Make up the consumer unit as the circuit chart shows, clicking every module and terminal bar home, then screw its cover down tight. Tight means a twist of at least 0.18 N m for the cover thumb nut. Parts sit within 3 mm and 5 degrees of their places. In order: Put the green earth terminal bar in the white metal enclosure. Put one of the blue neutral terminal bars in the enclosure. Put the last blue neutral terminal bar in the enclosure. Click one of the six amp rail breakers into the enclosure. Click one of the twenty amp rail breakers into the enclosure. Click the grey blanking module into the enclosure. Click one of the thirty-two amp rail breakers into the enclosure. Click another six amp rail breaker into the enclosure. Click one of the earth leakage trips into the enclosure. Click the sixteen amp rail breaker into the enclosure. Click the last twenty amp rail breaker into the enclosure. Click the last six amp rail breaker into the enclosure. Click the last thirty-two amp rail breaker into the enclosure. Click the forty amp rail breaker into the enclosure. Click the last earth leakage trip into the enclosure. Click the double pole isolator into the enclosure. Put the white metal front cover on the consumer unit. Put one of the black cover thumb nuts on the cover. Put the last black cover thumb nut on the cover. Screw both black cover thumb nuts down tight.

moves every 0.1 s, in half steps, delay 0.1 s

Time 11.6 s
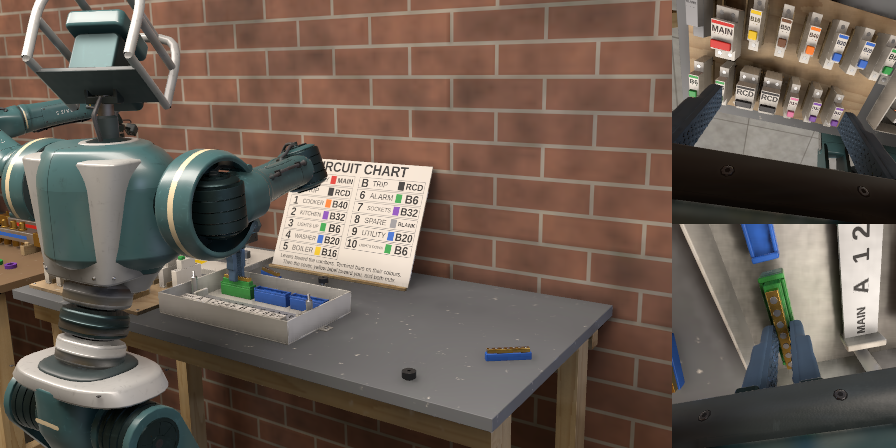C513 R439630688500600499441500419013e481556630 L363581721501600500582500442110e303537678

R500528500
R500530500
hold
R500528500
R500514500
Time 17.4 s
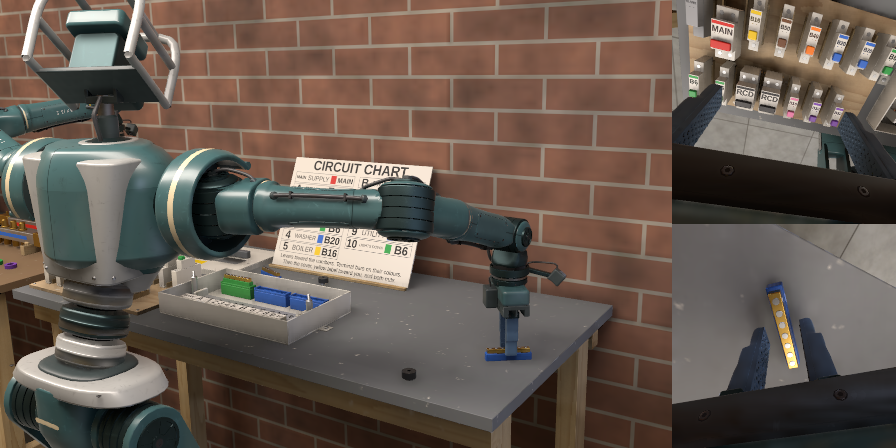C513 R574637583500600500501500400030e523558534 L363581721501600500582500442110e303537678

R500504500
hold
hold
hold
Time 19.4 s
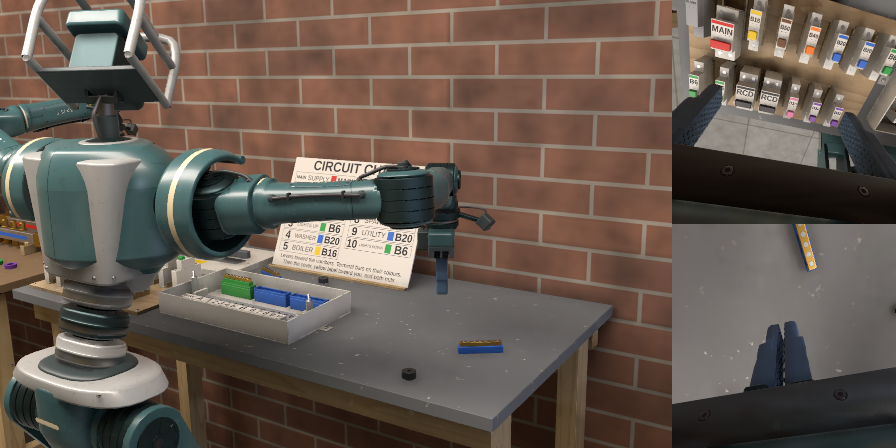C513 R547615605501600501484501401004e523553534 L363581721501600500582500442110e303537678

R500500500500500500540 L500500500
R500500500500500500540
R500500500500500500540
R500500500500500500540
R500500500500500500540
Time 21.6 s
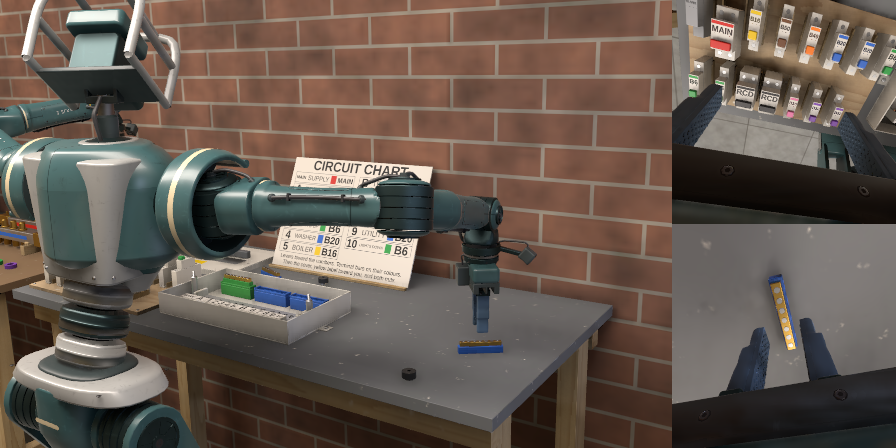C513 R563629592500600500499500400030e522557532 L363581721501600500582500442110e303537678

R500502500
R500514500
R500530500
R500538500
R500538500
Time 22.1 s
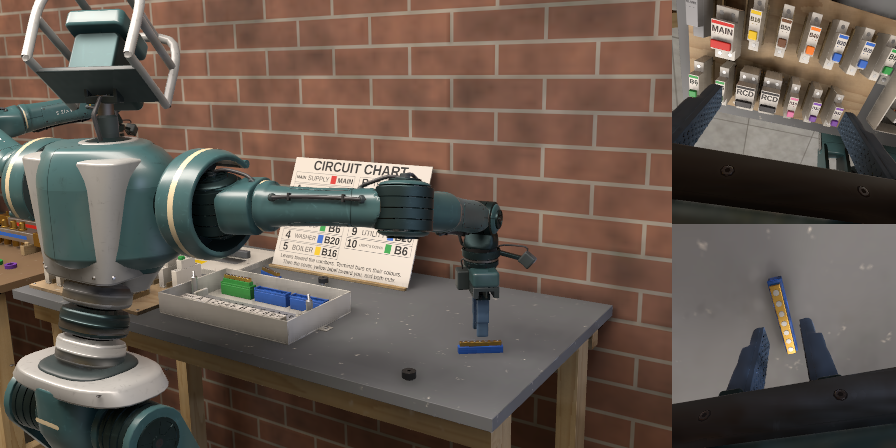C513 R563632592500600500499500400030e522557533 L363581721501600500582500442110e303537678

R500532500
R500522500500500500477
R500512500
hold
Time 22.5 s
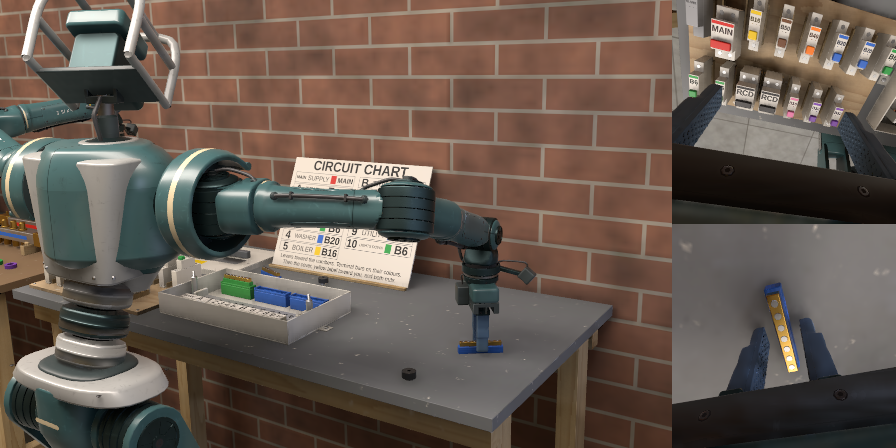C513 R563638592500600500499500400030e523559535 L363581721501600500582500442110e303537678

hold
hold
hold
R500494500
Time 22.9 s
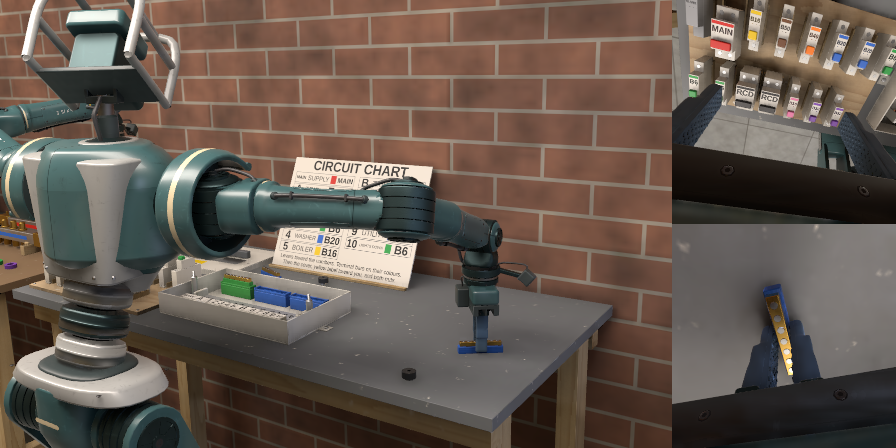C513 R563639592500600500499500400013e523559535 L363581721501600500582500442110e303537678

R500466500
R500432500
R500410500
R497406503e493480489
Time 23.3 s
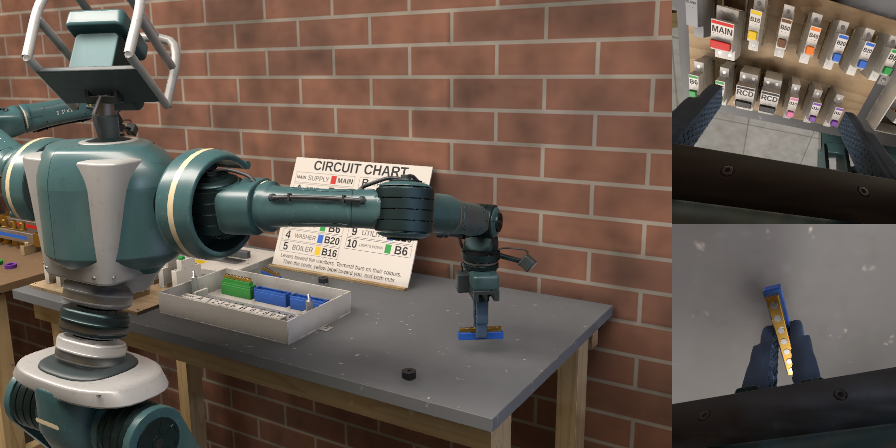C513 R563630592500600500499500400013e522558533 L363581721501600500582500442110e303537678

R480424514
R462448531500504500500
R435474551499512502500
R413490567499518502500
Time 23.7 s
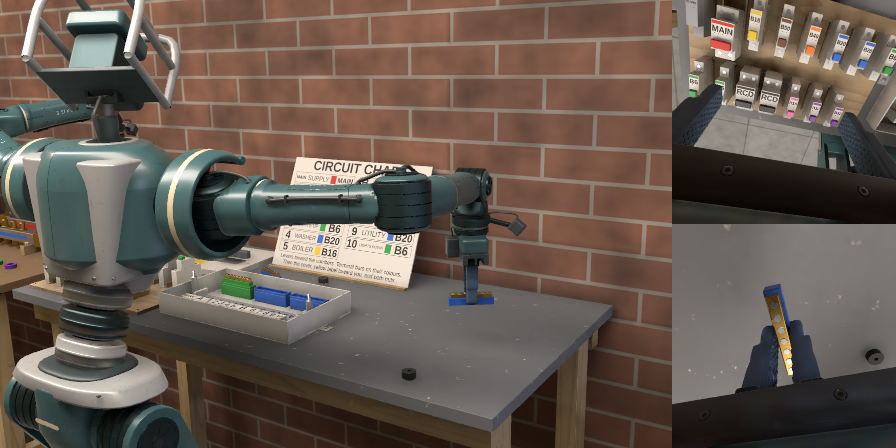C513 R557615597500600500497500400013e522555531 L363581721501600500582500442110e303537678

R401498575500522500500
R401500577500524500500
R401502577499526502500e514480558
R401502577499526502500e512474568
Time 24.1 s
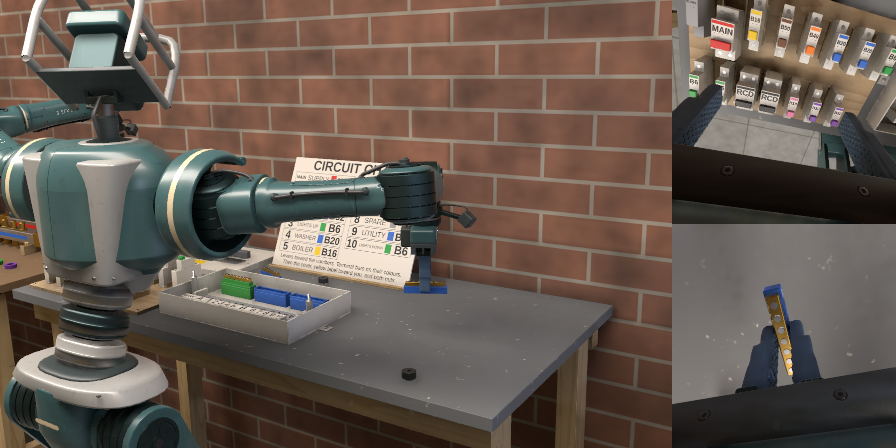C513 R537615613500600500481500402013e524553539 L363581721501600500582500442110e303537678

R401500577502526501500
R399500577502526501500
R399500575502526501500
R401500575500526500500
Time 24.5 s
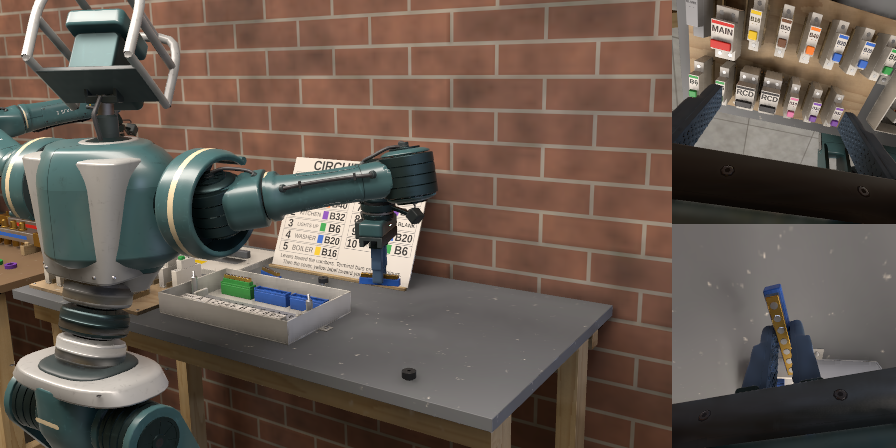C513 R516615630500600500463500407013e526548555 L363581721501600500582500442110e303537678

R401500577500526500500e487480604
R403500576499524502500
R407500571500522500500
R415506566502518501500
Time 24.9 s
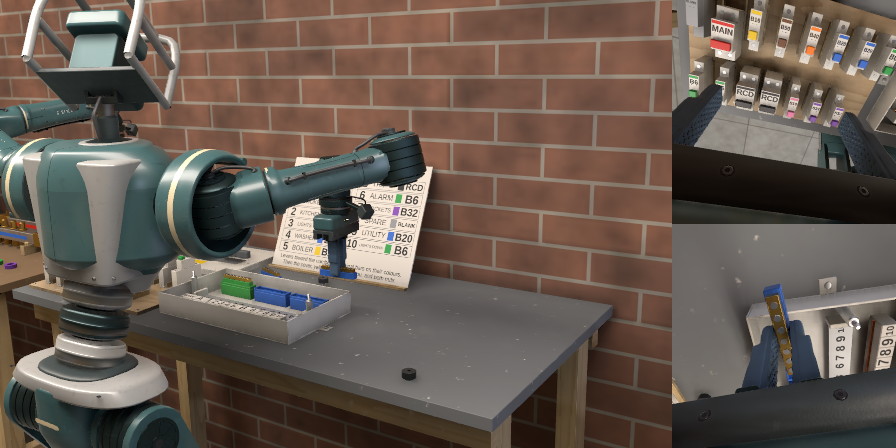C513 R495615646500600499447499415013e524545576 L363581721500600500582500442110e303537678

R433526551502510501500
R453546537
R474556519500502500500
R489552507
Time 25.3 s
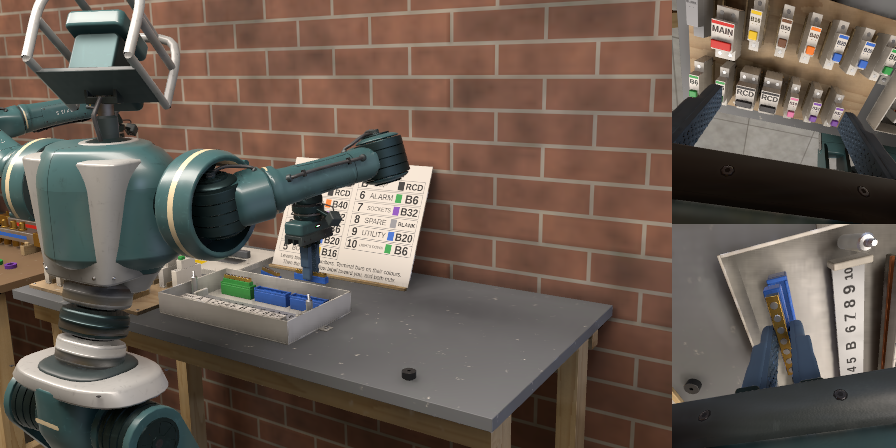C513 R482622656500600499441500419013e518547593 L363581721500600500582500442110e303537677

R497532501502500501500
hold
R502500501
hold
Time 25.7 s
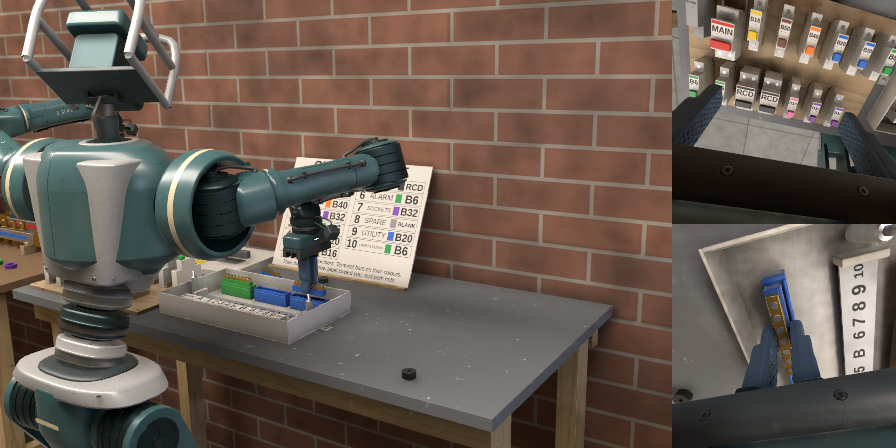C513 R482628656500600500441500419013e518551595 L363581721501600500582500442110e303537677

hold
R500504500498500499500
R500510500497500501500
R500514500
R500514500e499502504
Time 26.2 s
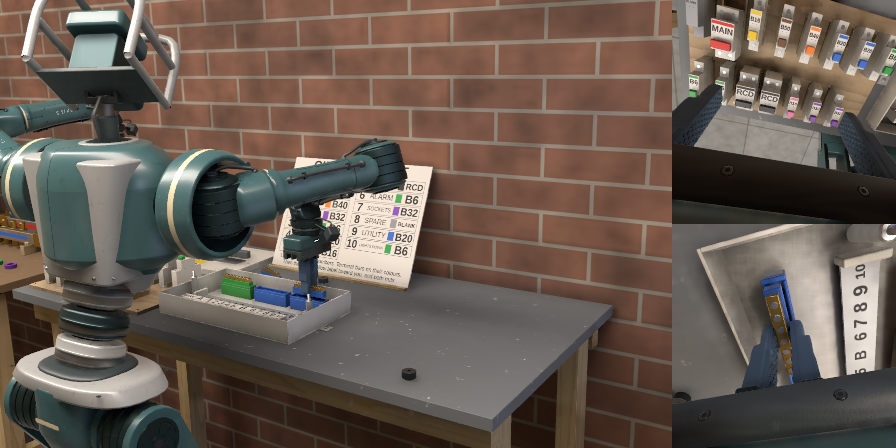C513 R482629656500600499441499419013e517551596 L363581721501600500582500442110e303537677

R498516499e495498509
R498518499e499506504
R502520501e499512504
R502528501
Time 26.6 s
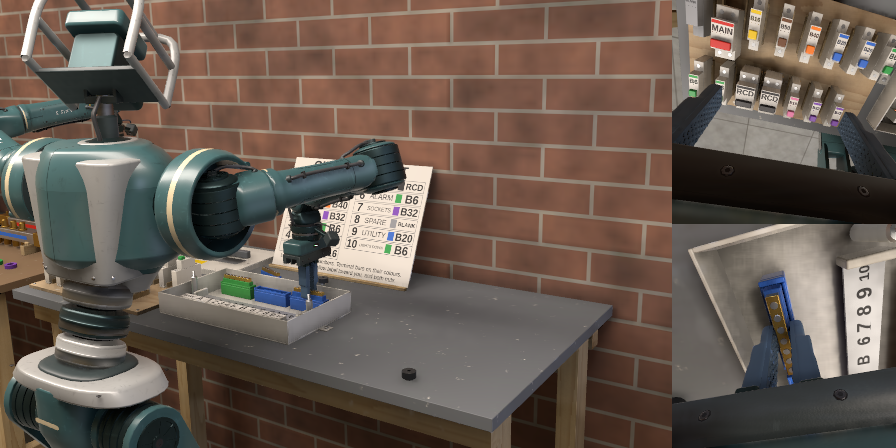C513 R482631656500600499441499419013e517552596 L362581721501600500582500442110e303537678

R502530501
R502532501
hold
R502530501
R502516501
R502502501
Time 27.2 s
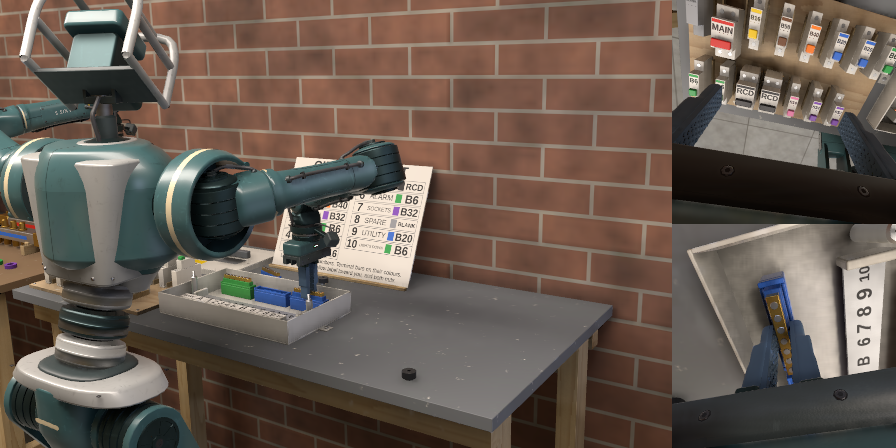C513 R482631656500600499441499419013e517552596 L362581721501600500582500442110e303537678

R502498501
hold
hold
hold
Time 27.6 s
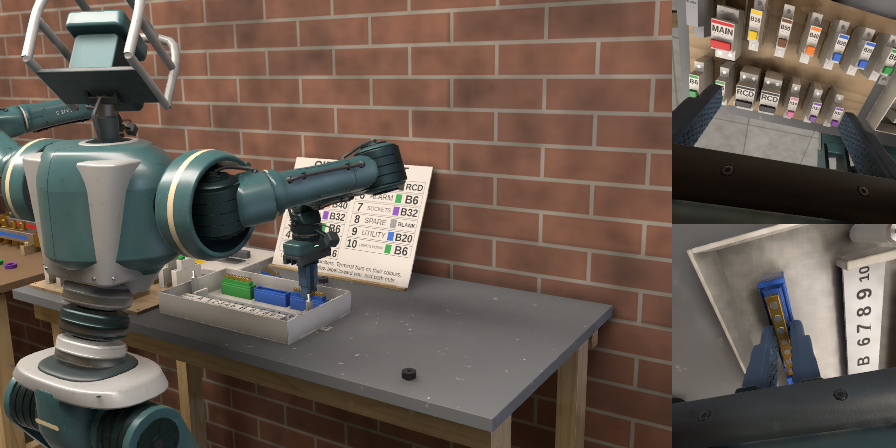C513 R482631656500600499441499419013e517552596 L363581721501600500582500442110e303538678

R501498503498498499517
hold
hold
hold
hold
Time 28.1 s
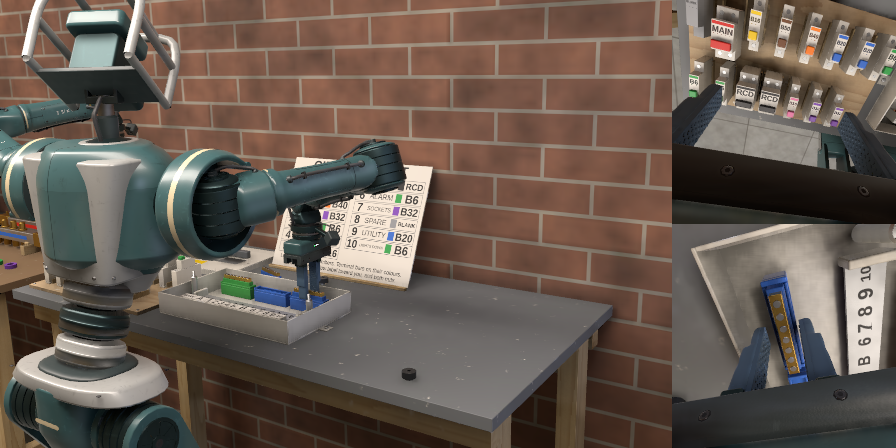C513 R482631657500600499441499419030e517552597 L363581721501600500582500442110e303537678

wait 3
R501496498
R501468498
R500438500
R503424499
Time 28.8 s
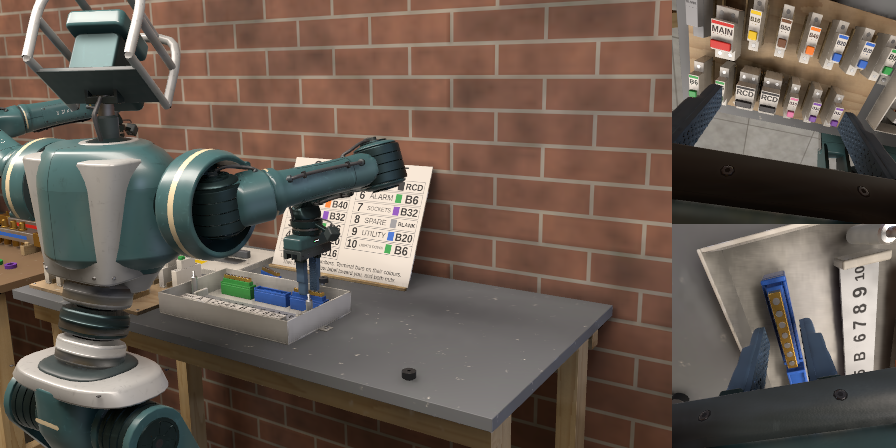C513 R482627656500600498441499419030e517551596 L363581721501600500582500442110e303537677

R508426490
R526442473
R546460455
R566476434e531490411
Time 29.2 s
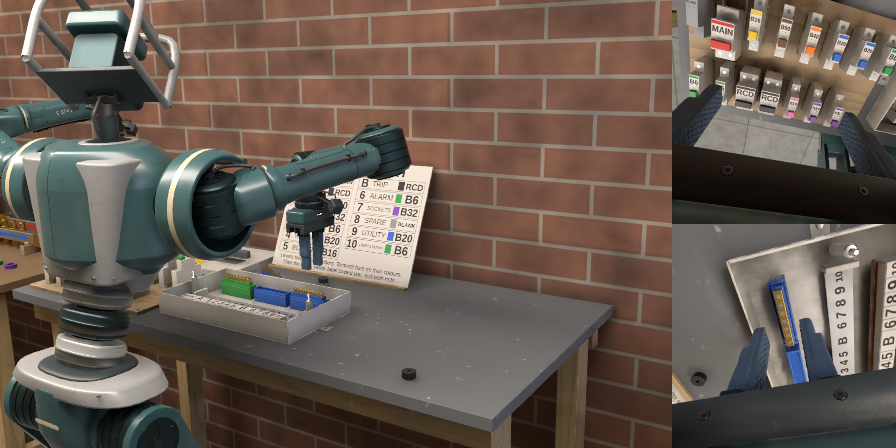C513 R485613653500600499441499419030e519544590 L363581722501600500582499442110e303537678

R577486419e531496394
R584490413500500500500e525506386
R587492410e517510379
R586490412500500500500
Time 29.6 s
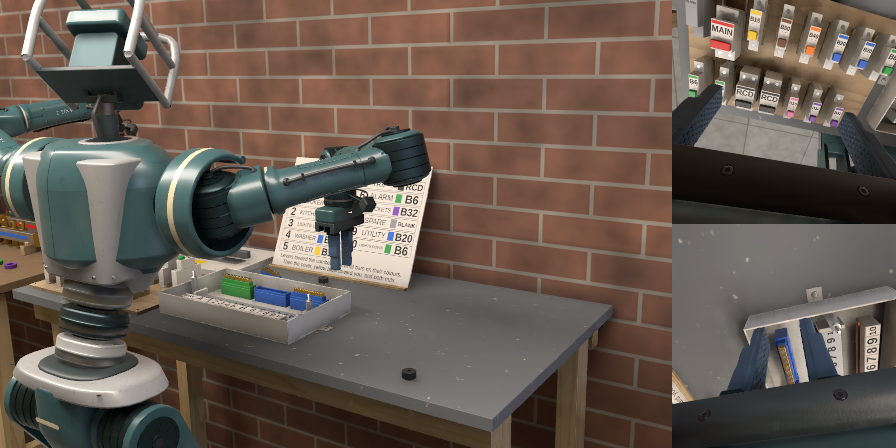C513 R502609635500600499441499419030e525543569 L363581721501600500582499442110e303537678

R586490412
R586490412
R586490414501500498500
R586490414
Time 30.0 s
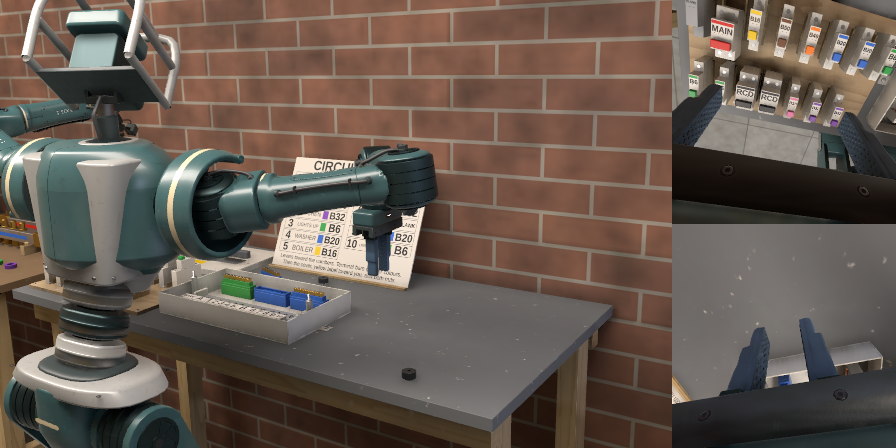C513 R520607616499600500441499419030e525548545 L363581721501600500582500442110e303537678

R581492416
R570492427
R553494447
R529496472
